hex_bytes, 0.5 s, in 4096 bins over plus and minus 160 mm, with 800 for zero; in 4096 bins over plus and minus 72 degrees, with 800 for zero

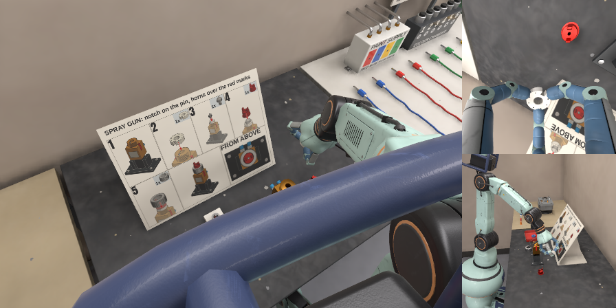R 220 645 495, -4 90 44, -89 17 -42, 28, tips 0 -23 131, 19 10 131, -19 11 131. Camera 772, 2 82 57, 100 -2 0

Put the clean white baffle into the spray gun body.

AB2C6541C6F0A327B1E7F800800800800800800800800800
